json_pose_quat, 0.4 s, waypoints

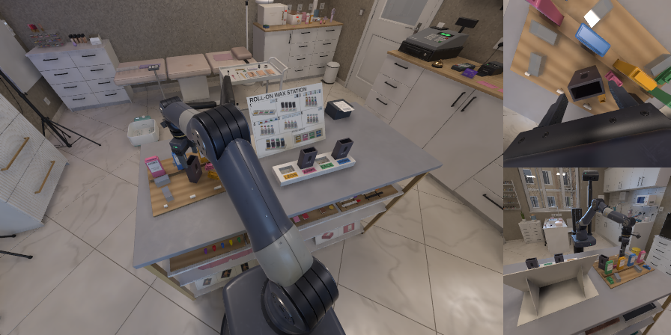R 629 194 1020, 0 0 -100, 84 -54 0, 80. Base. Head -18 48. Camera 17 129 1575, 64 -21 -74, -32 -95 0
{"arm": {"position": [0.629, 0.194, 1.020], "rotation": [0.001, 0.876, 0.482, -0.003], "gripper": 0.080}, "base": [0.000, 0.000, 0.000], "head": [-0.322, 0.831]}

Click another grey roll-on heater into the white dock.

{"arm": {"position": [0.629, 0.194, 0.987]}}
